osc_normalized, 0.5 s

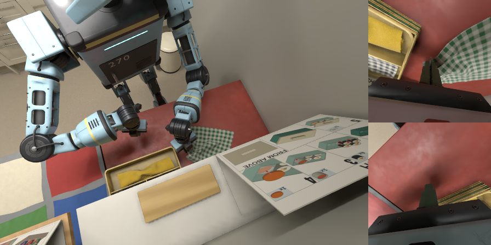R 339 -142 86, 5 -4 -100, 52 85 0, 0. L 536 18 76, 31 1 -95, -8 100 -2, 3. Base. Camera 650 -111 964, -26 21 -94, 54 84 4

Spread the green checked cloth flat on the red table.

[0.000, 0.000, 0.000, 0.000, 0.000, 0.000, 1.00, 0.016, -0.099, -0.046, -0.002, -0.015, 0.013, 1.00, 0.000, 0.000, 0.000]
